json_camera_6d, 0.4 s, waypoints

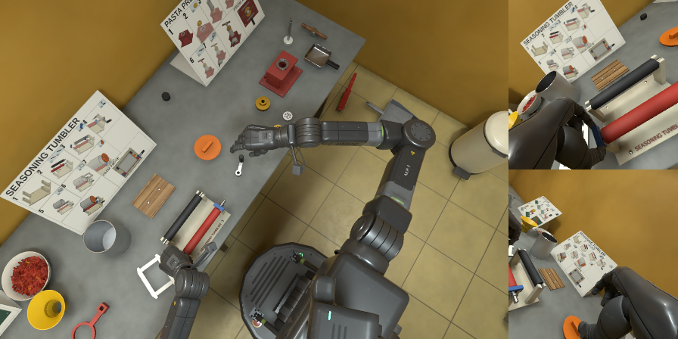R -35 -53 1043, -46 25 86, -89 -15 -43, 31, tips 16 15 124, 15 79 125, 6 43 74, -10 40 66, -21 39 60. L -229 275 1088, 5 24 97, 82 54 -17, 18, tips 16 -25 124, 15 -71 125, 7 -45 62, -10 -43 56, -22 -42 51. Base. Camera 1225, -1 -29 -96
{"right": {"position": [-0.035, -0.053, 1.043], "rotation": [-0.022, 0.958, -0.287, -0.890, -0.150, -0.431], "gripper": 0.031, "thumb": [0.016, 0.015, 0.124], "index": [0.015, 0.079, 0.125], "middle": [0.006, 0.043, 0.074], "ring": [-0.010, 0.040, 0.066], "little": [-0.021, 0.039, 0.060]}, "left": {"position": [-0.229, 0.275, 1.088], "rotation": [0.565, -0.807, 0.175, 0.824, 0.539, -0.173], "gripper": 0.018, "thumb": [0.016, -0.025, 0.124], "index": [0.015, -0.071, 0.125], "middle": [0.007, -0.045, 0.062], "ring": [-0.010, -0.043, 0.056], "little": [-0.022, -0.042, 0.051]}, "base": [0.000, 0.000, 0.000]}

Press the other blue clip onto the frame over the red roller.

{"right": {"position": [-0.035, -0.053, 1.044], "rotation": [-0.022, 0.958, -0.286, -0.890, -0.149, -0.431], "gripper": 0.031, "thumb": [0.015, 0.015, 0.124], "index": [0.015, 0.079, 0.125], "middle": [0.006, 0.043, 0.073], "ring": [-0.010, 0.040, 0.066], "little": [-0.021, 0.039, 0.059]}, "left": {"position": [-0.228, 0.277, 1.093], "rotation": [0.564, -0.807, 0.176, 0.825, 0.541, -0.167], "gripper": 0.003, "thumb": [0.022, -0.072, 0.101], "index": [0.024, -0.023, 0.099], "middle": [0.007, -0.045, 0.063], "ring": [-0.010, -0.043, 0.056], "little": [-0.022, -0.042, 0.051]}, "base": [0.000, -0.001, 0.000]}
